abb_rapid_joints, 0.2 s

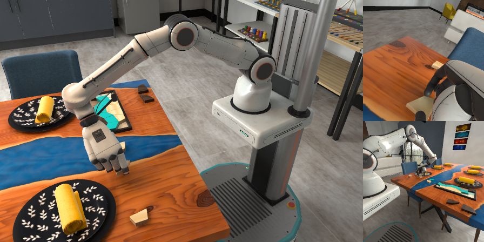R joints 14 56 66 -116 -97 101, 651 -24 41, -24 1 -97, 5 100 0, 22, tips 24 36 155, 24 97 156, 9 62 92, -14 59 82, -31 58 74. Torso joints 504. Base. Camera 897 762 798, -44 -69 -57, -84 54 0
MoveAbsJ [13.6,56.1,65.9,-116.3,-97.2,101.1], vmax, fine, tool0;
g_MoveTo 22.0;
Set_thumb [24.1,36.1,154.9];
Set_index [23.8,96.9,156.3];
Set_middle [9.0,61.8,92.1];
Set_ring [-14.3,58.5,81.9];
Set_little [-30.7,58.4,74.3];
Set_torso [504.5];
Set_base [0.0,0.0,0.0];

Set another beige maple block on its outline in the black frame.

MoveAbsJ [17.8,50.3,75.7,-115.6,-87.0,100.9], vmax, fine, tool0;
g_MoveTo 7.2;
Set_thumb [24.3,44.0,152.2];
Set_index [24.7,89.3,153.8];
Set_middle [9.1,63.3,89.8];
Set_ring [-14.7,59.1,80.5];
Set_little [-30.3,58.8,72.7];
Set_base [0.0,0.1,0.0];
